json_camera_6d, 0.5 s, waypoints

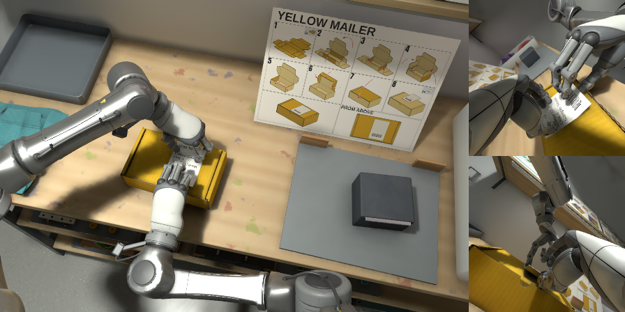R -130 45 945, 17 -47 87, 15 -86 -49, 27, tips 15 27 134, 26 71 135, 7 71 136, -11 44 71. L -112 -10 990, -2 44 90, -96 -25 11, 39, tips 14 -24 134, 26 -79 136, 7 -78 135, -11 -43 71. Base. Camera 969, 2 -44 -90
{"right": {"position": [-0.130, 0.045, 0.945], "rotation": [-0.975, -0.209, 0.075, 0.146, -0.860, -0.489], "gripper": 0.027, "thumb": [0.015, 0.027, 0.134], "index": [0.026, 0.071, 0.135], "middle": [0.007, 0.071, 0.136], "ring": [-0.011, 0.044, 0.071]}, "left": {"position": [-0.112, -0.010, 0.990], "rotation": [-0.274, 0.862, -0.426, -0.962, -0.253, 0.106], "gripper": 0.039, "thumb": [0.014, -0.024, 0.134], "index": [0.026, -0.079, 0.136], "middle": [0.007, -0.078, 0.135], "ring": [-0.011, -0.043, 0.071]}, "base": [0.000, 0.000, 0.000]}

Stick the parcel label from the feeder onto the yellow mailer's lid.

{"right": {"position": [-0.130, 0.045, 0.946], "rotation": [-0.975, -0.208, 0.075, 0.146, -0.861, -0.488], "gripper": 0.026, "thumb": [0.015, 0.029, 0.134], "index": [0.026, 0.071, 0.135], "middle": [0.007, 0.070, 0.136], "ring": [-0.011, 0.044, 0.071]}, "left": {"position": [-0.113, -0.006, 0.998], "rotation": [-0.283, 0.860, -0.424, -0.959, -0.256, 0.121], "gripper": 0.039, "thumb": [0.014, -0.024, 0.135], "index": [0.025, -0.078, 0.136], "middle": [0.007, -0.078, 0.136], "ring": [-0.011, -0.043, 0.071]}, "base": [0.000, 0.000, 0.000]}
